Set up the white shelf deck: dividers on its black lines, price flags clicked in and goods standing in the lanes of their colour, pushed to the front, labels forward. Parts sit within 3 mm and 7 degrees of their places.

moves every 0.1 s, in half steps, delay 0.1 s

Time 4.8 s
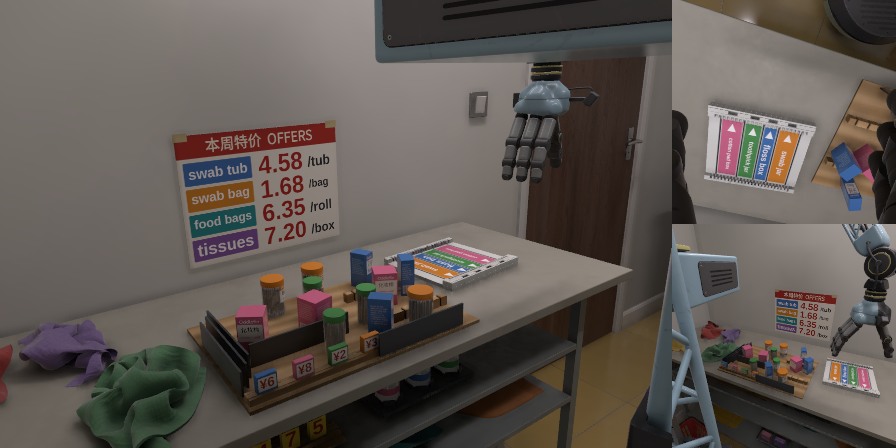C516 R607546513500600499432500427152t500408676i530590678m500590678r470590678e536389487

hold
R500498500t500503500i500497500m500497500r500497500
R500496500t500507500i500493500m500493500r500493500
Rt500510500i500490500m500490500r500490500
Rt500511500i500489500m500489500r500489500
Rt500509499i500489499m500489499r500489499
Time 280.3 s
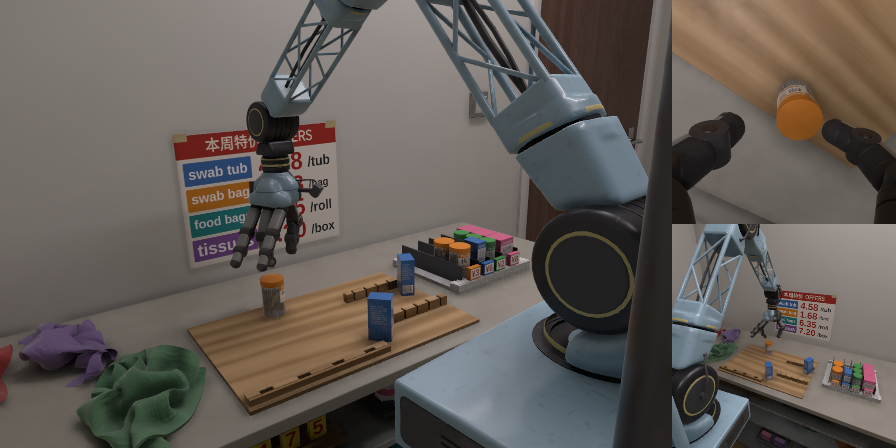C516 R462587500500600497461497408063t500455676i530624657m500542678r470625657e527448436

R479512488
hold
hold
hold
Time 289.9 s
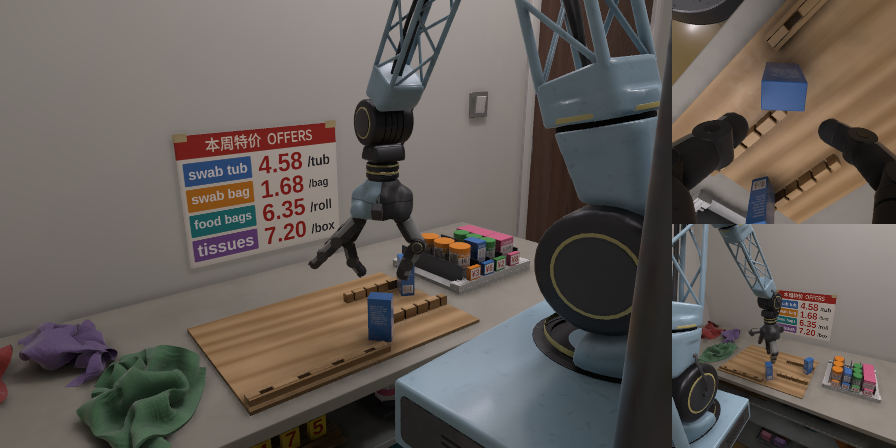C516 R517587469498600501403498524058t500458676i530624657m500539678r470625657e553428403

hold
hold
hold
R502528502
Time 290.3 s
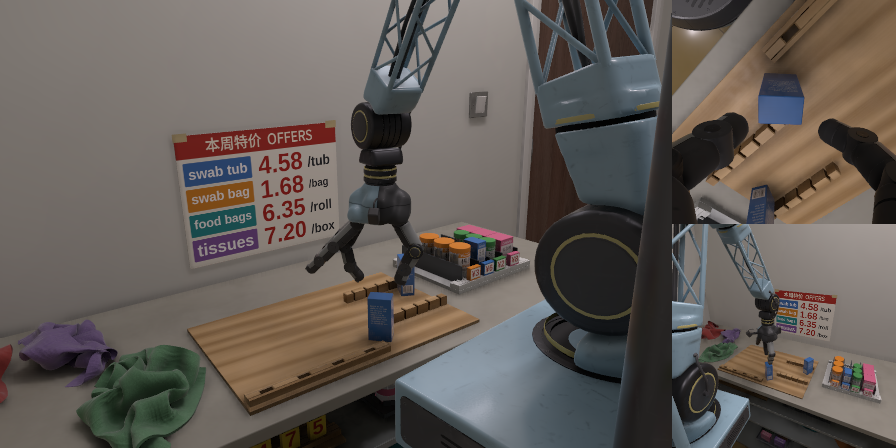C516 R517587468498600500403498524058t500458676i530624657m500539678r470625657e553428403

R504552502
R502558502
R502544502
R502524500
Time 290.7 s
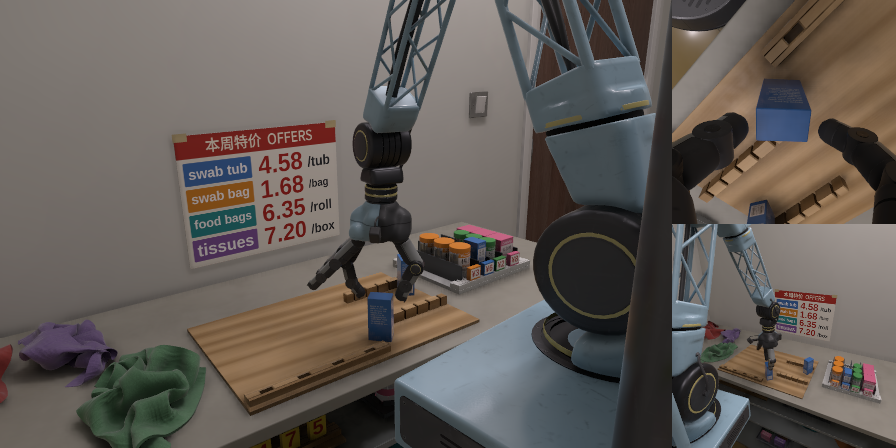C516 R517597468498600500403498524058t500458676i530625657m500539678r470625657e546431411

R500508500500500500500
hold
hold
Rt500501500m500499500
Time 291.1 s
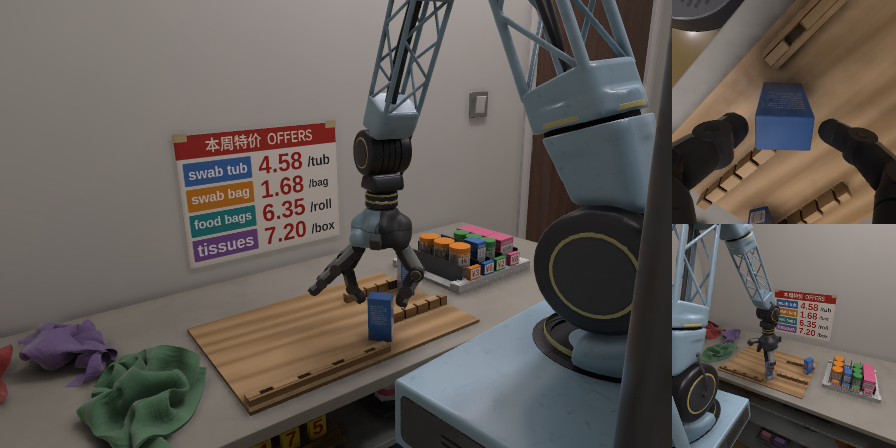C516 R517599468498600500403498524058t500458676i530625657m500539678r470625657e546432412

Rt500505500m500495500
Rt500508500m500492500
Rt500503500m500498500
Rt500503499i500499501m500495499r500498502
Rt500501500i500500499m500500501r500500499
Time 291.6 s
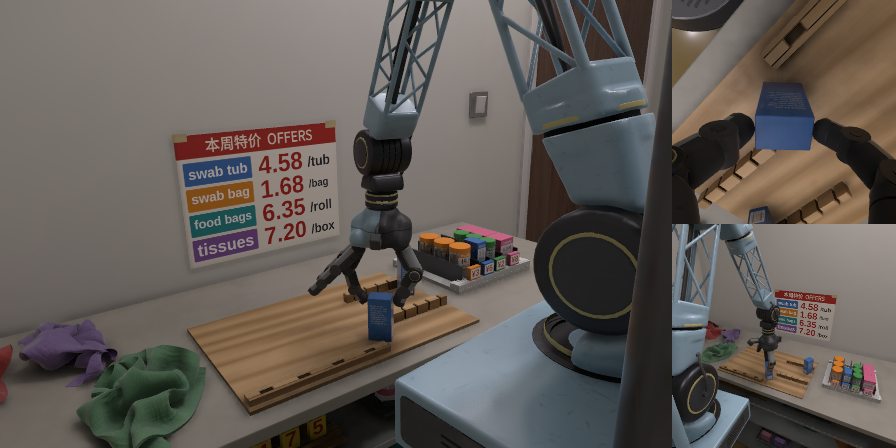C516 R517598468498600500403498524047t500463676i530624657m500534678r470625657e546432412

Rt500504500m500496500
Rm500497501
Rt500504500m500496500
Rt500501500i500504496m500497499r500504496
Rt500504499i500502498m500492498r500502498
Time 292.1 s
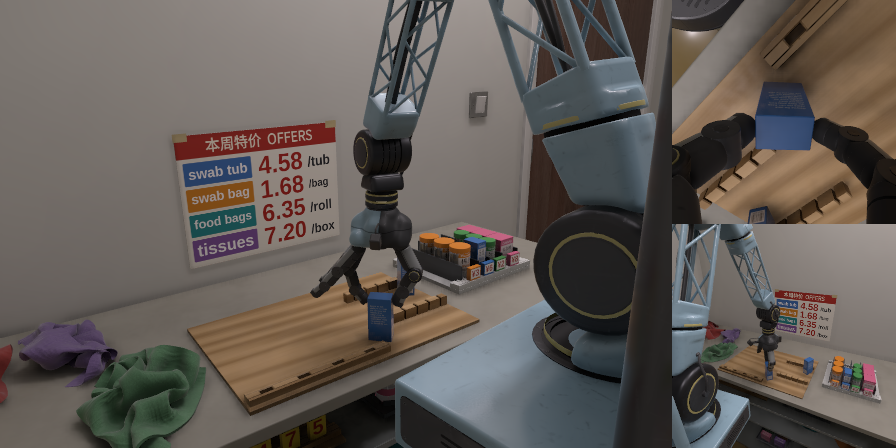C516 R517598468498600500403498524043t500466676i530620661m500532678r470620661e546432412

Rt500507498i500498502m500487496r500498502
R500496500t500508498i500495504r500494504
R500476500t500509498i500493505m500487497r500493505
R502448504500504500500i500493505r500493505
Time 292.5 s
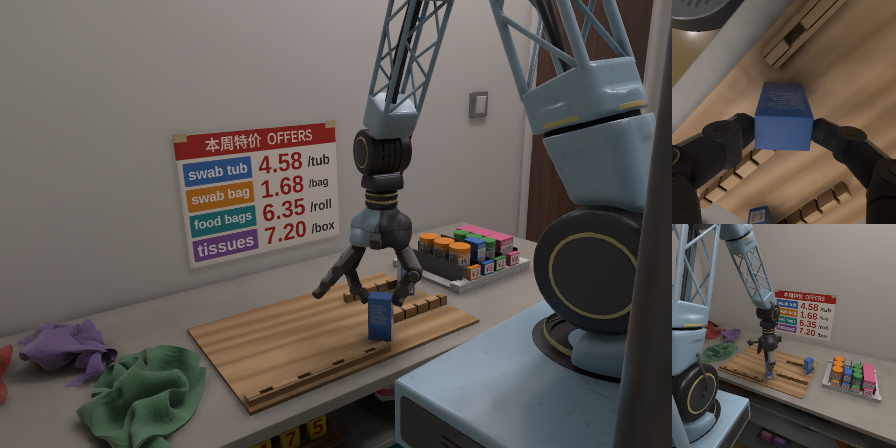C516 R517597468498600500403498524041t500466675i530614666m500530677r470613666e547431411

R510416517498520500500i500494504r500492505
R520400534496540498500i500493504r500492505
R532410553493564495500
R540430570493584493500i500494503r500493504
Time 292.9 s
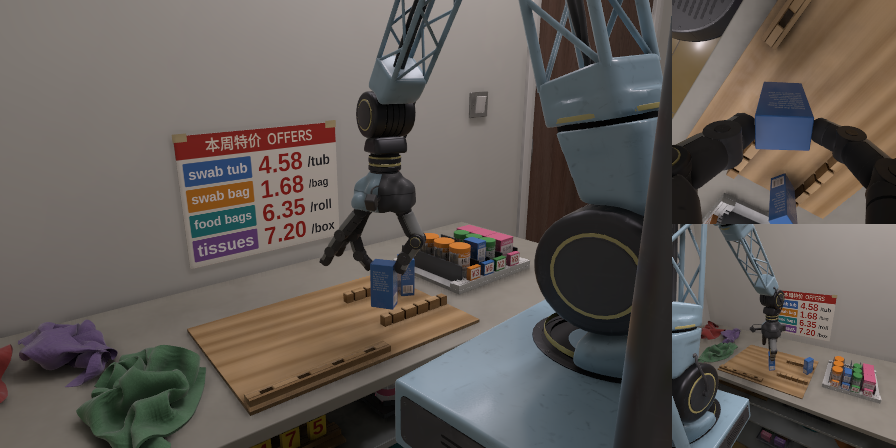C516 R521578475499600498413500550040t500467675i530606671m500530678r470605671e556427402

R546456581493594491500i500494503r500494503
R548474585493598491500i500493503e464516540
R548488585495598489500i500493503r500496502
R546496583496598486500i500494503r500496502
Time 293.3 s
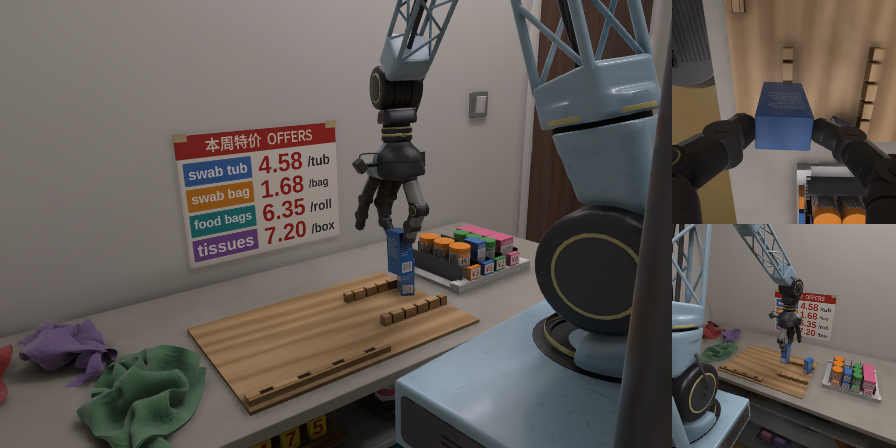C516 R531571492503600493467508594040t500467675i530598674m500530678r470599674e550430409

R548498583498598486500
R548500583498598484500
R548500583500598484500
R546500583502598482500
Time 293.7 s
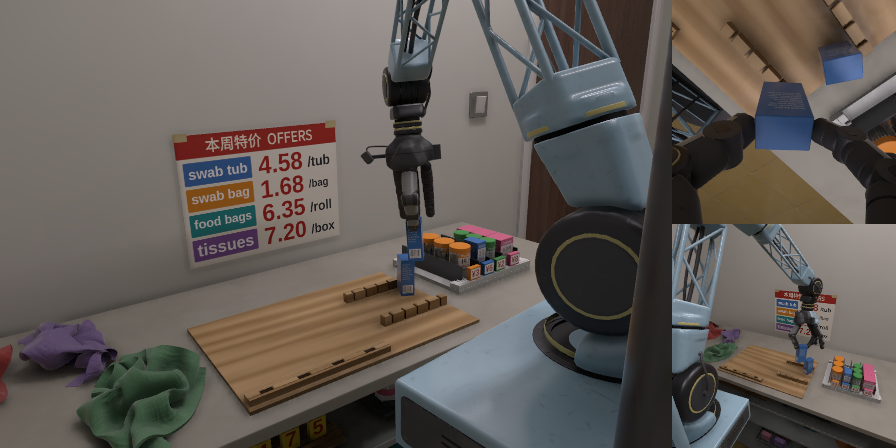C516 R541571510507599487539509592040t500467675i530595676m500530678r470596676e539437423

R548498583502598482500
R548500583504598479500
R548502583503596477500e442566573
R548500581505596477500e446574575
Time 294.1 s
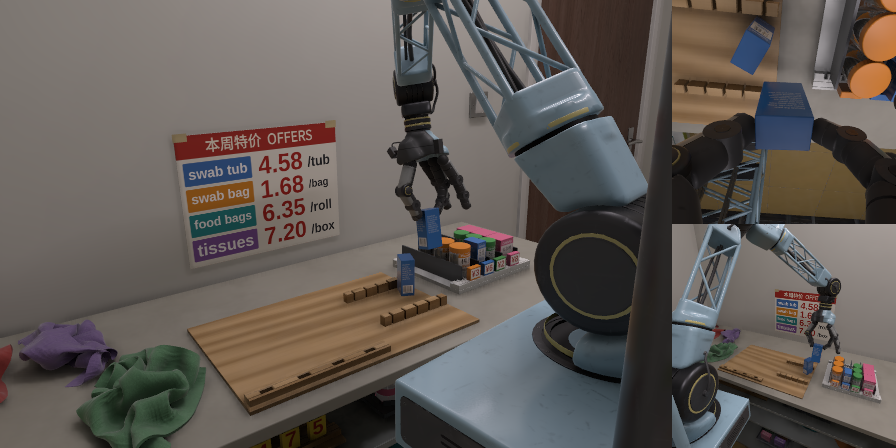C516 R551571527511598482591497542040t500467675i530595676m500530678r470596676e528450438

R546500583507596477500e454578576
R548500583507594475500
R548502581507592475500
R545504579509590475500
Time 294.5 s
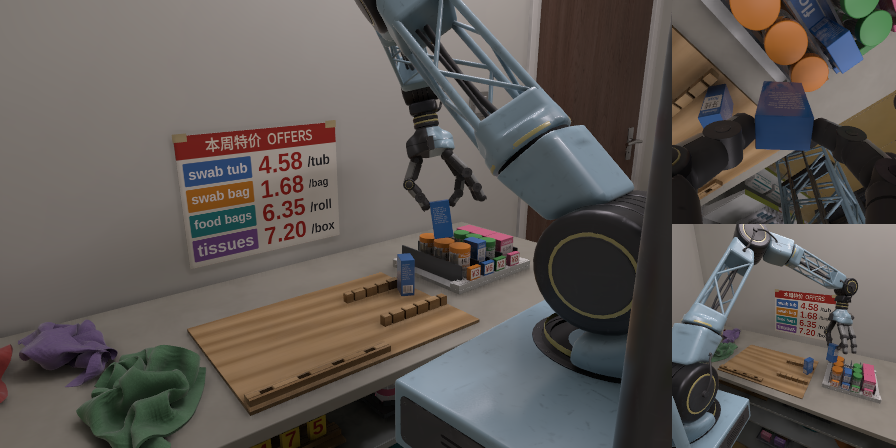C516 R561570545515596478594479473040t500467675i530595676m500530678r470596676e520467455

R543504574509586475500
R540508568507578475500
R532512553506560481500
R522514534507540487500
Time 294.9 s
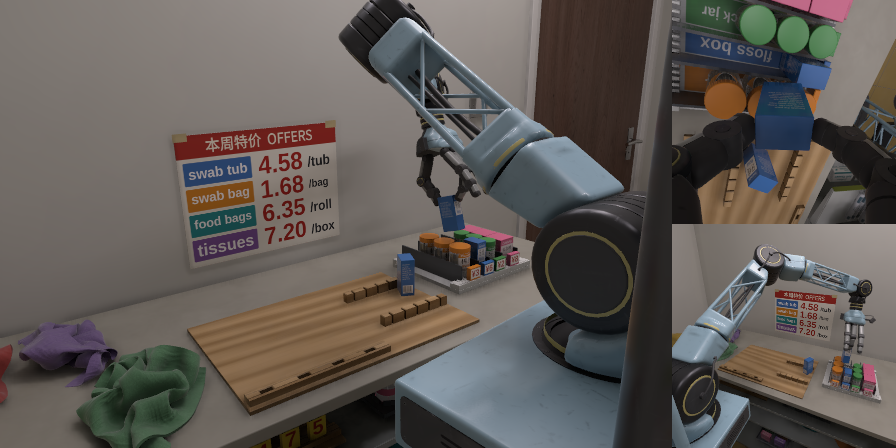C516 R569572559518595473560468427040t500467675i530595676m500530678r470596676e521485470

R510508515505520493500
hold
hold
hold
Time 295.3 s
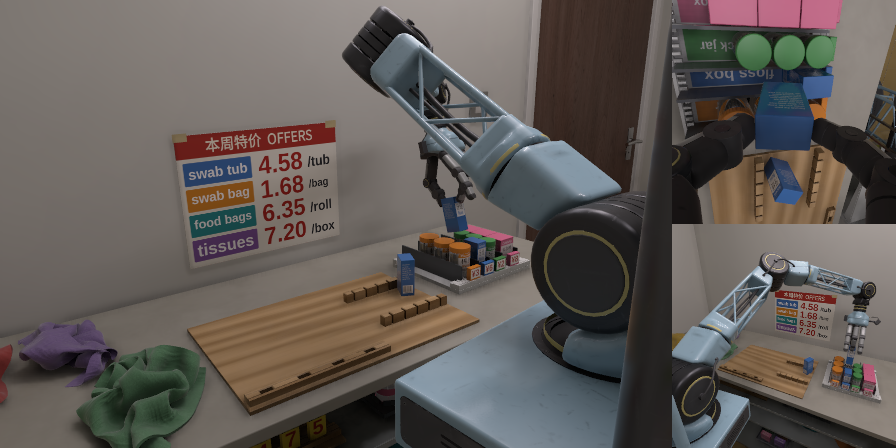C516 R571573561518595473552468421040t500467675i530595676m500530678r470596676e521487472

R502522498500498500500
R504544496
R504550496498498502500
R502540498500498502500
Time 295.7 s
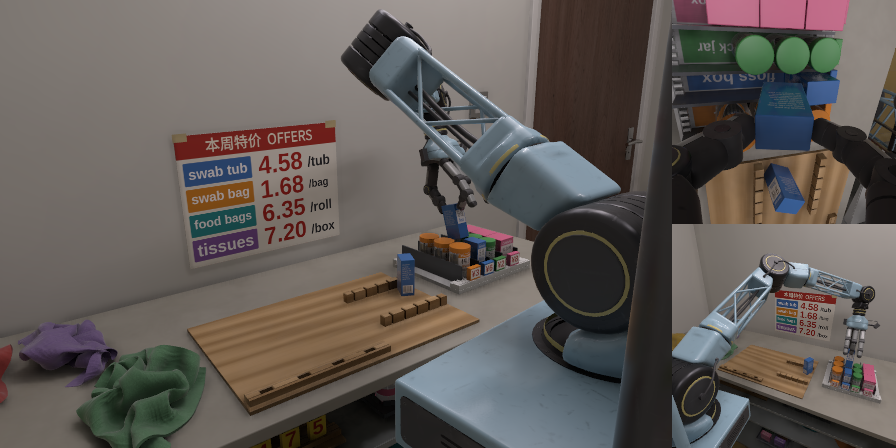C516 R571580561518595473553468422040t500467675i530595676m500530678r470596676e520489473

R502524498e490514503
Re492508501
hold
hold
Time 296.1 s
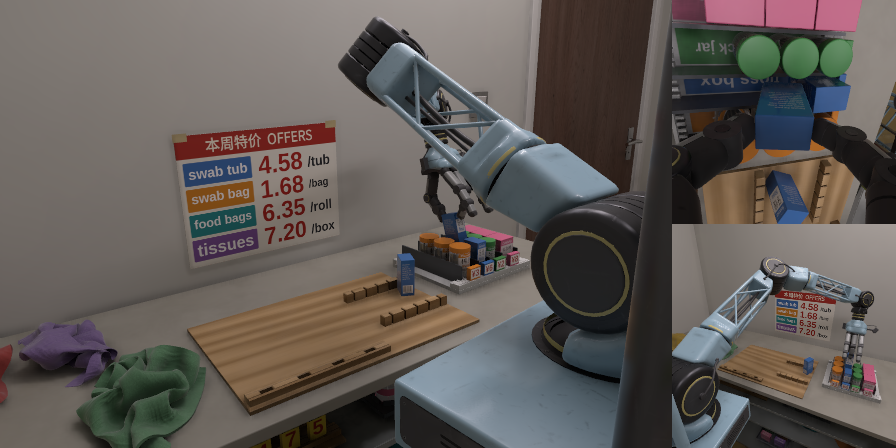C516 R571583560518595474554468422040t500467675i530595676m500530678r470596676e519491474

hold
hold
R500502500
R500508502
R500516500
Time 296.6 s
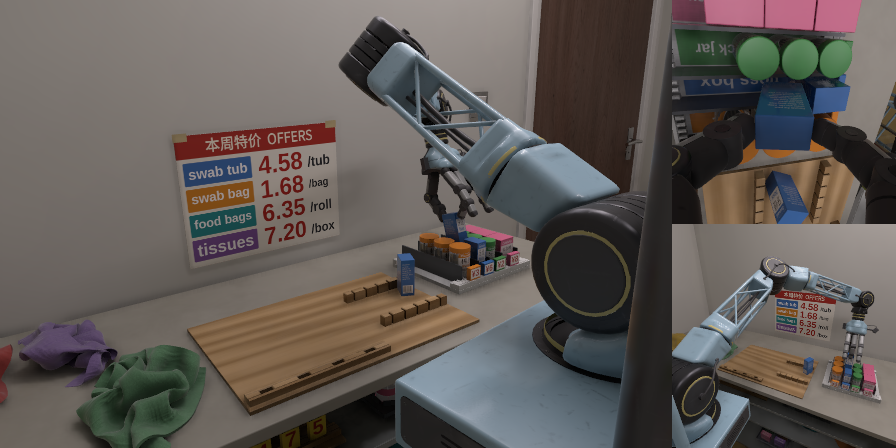C516 R571584561518595474554468422040t500467675i530595676m500530678r470596676e519491474

R500522500
R500536500
R500550500
R502550498
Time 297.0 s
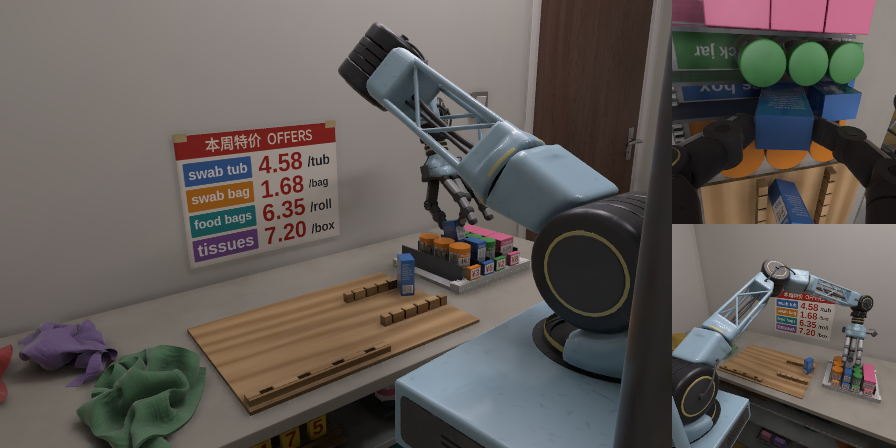C516 R571592561518595474554468422040t500467675i530595676m500530678r470596676e519495475

R503538494500500498500
R502520496
hold
hold
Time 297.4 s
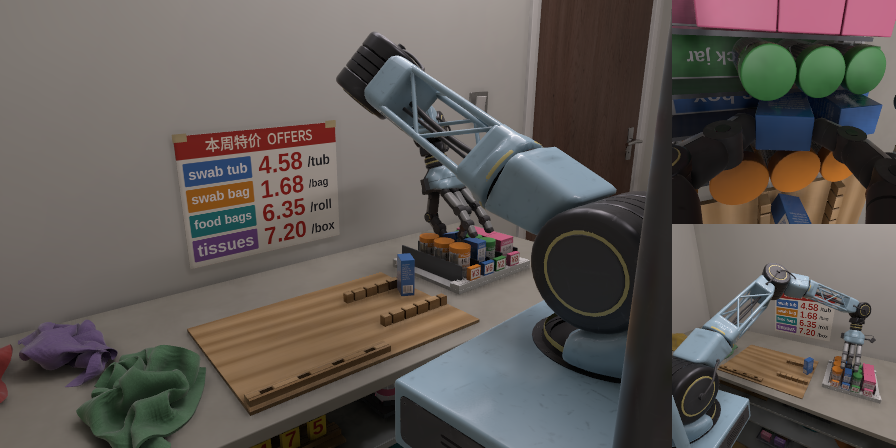C516 R572597560519595473553467422040t500467675i530595676m500530678r470596676e518497476

hold
Rt500504499m500493498
R500500498t500499500m500499500
Rm500501500
R500502500t500499500
Rt500499500m500501500
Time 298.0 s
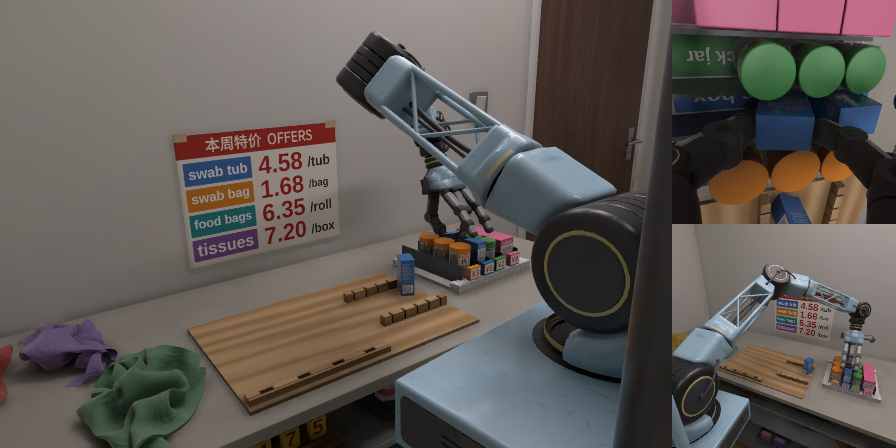C516 R572597560519595473553468422043t500466675i530595676m500532678r470596676e518497476

Rt500498500
R500498498t500494500i500502499m500505500r500502499
R501496494t500492500i500515492m500508500r500515492
R505490491t500494500i500519489m500506500r500520488
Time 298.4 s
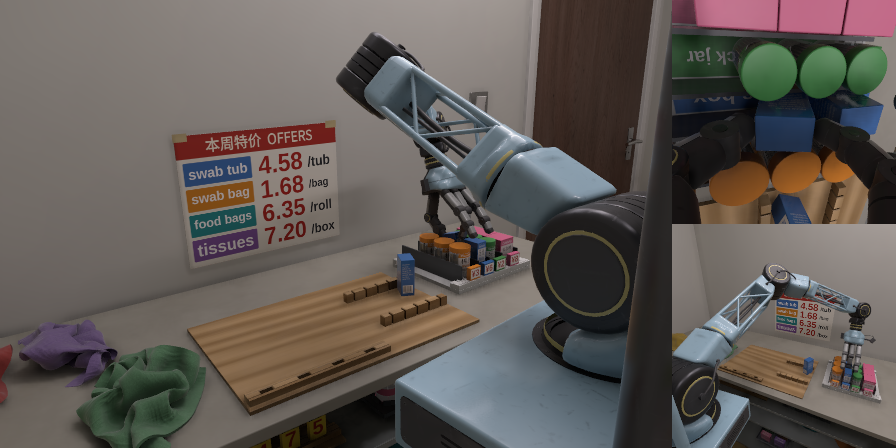C516 R572597560519595473554468422049t500463675i530596676m500535678r470597676e518496476

R507484491i500519488r500520486
R507478491i500516489r500515489
R503470494i500512491r500510492
R499460492498494504500i500508493r500507495
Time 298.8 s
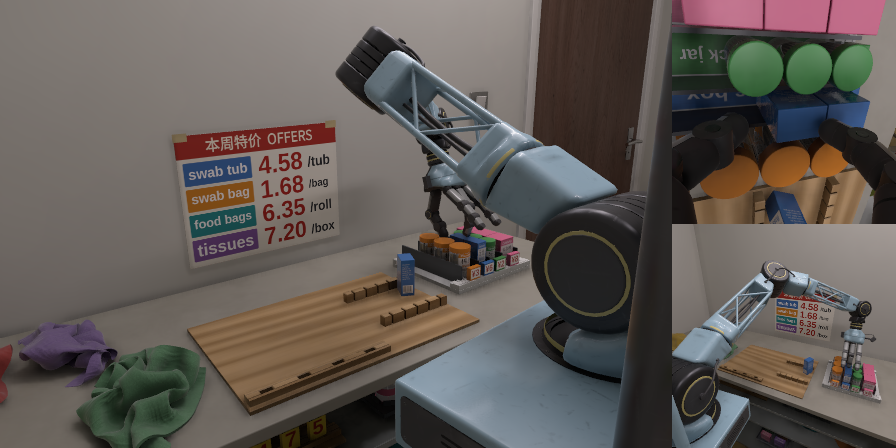C516 R573594558519595474553468422058t500458675i530619662m500539678r470620661e518493474

R491454489499480508500
R477458474498454514500i500504497
R461464462497428523500r500501499
R453476455495412527500i500505496e505418439
